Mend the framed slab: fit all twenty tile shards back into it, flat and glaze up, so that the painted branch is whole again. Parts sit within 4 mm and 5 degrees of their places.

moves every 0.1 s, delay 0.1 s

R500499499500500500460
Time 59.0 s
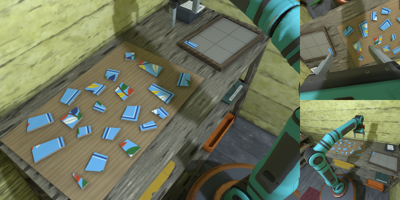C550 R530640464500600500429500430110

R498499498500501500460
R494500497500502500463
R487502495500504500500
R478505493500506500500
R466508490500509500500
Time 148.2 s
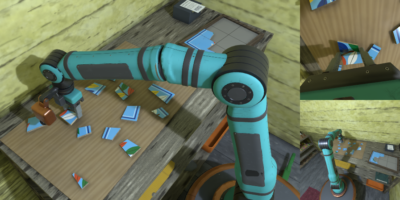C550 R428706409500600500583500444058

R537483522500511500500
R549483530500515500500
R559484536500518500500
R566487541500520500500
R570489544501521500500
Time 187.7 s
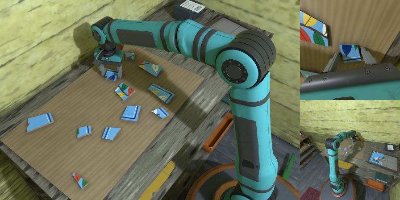C550 R458712465500600500402500518062

hold
R501499500500500500500
R501498500500500500495
R501495499
R501490499
R501485499
R501484500
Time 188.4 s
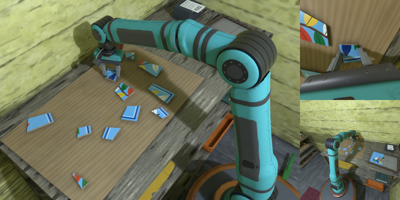C550 R458711465500600500402500518052

R501487500
hold
hold
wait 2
R502495500
R504491502500499500500
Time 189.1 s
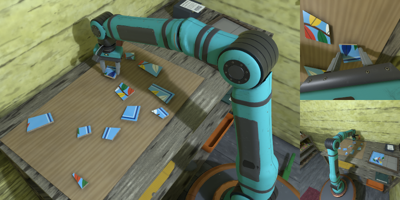C550 R458707465500600500402500518052

R512486507500497500500
R521483513500495500500
R534482521500493500500
R544483528500490500500
R555485535500488500500
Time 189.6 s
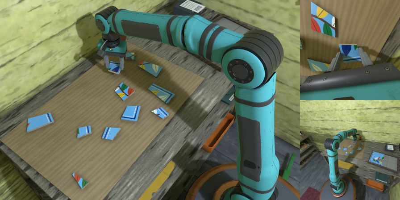C550 R464703469500600500401500513052

R562486540500486500500
R567488543500485500500
R568490544501484499500
R569492545501484499500
R570493545501484499500
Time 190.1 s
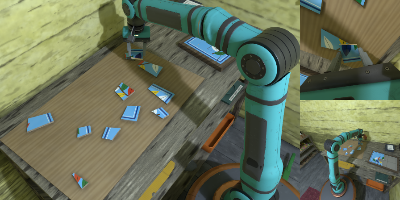C550 R488698486499600499400499493052

R570495545501484500500
R570496545501484500500
R570497545501483500500
R570498545500483499500
R569499545500484499500
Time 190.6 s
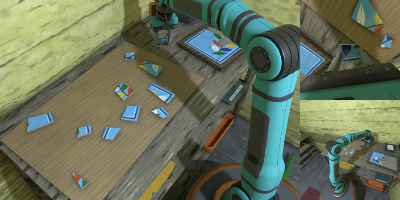C550 R517696505499600500405499470052

R569500545500484499500
R569502545501484499500
R569503544501484500500
R569504544501484500500
R568505544500484500500
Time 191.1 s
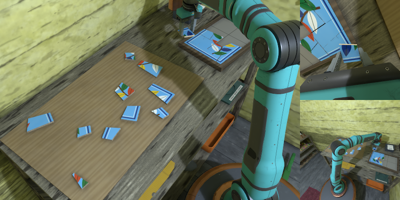C550 R546697524500600500414499448052

R566507542500485499500
R562509540501486499500
R554511534501487499500
R546512529501489499500
R534512521500492499500
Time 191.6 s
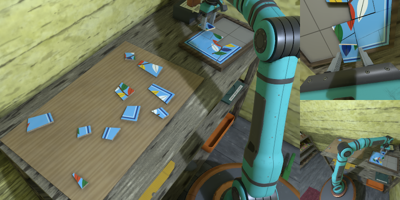C550 R572701542499600500428500431052

R523512514500495500500
R513510507500497500500
R506506503
R502503501
hold
